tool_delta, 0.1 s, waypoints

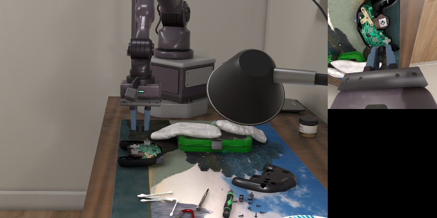R -47 357 1277, 0 100 0, -100 0 -2, 20. Camera 437, 1 24 97, 100 -3 0

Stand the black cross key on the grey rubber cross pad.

R499513507499501497497
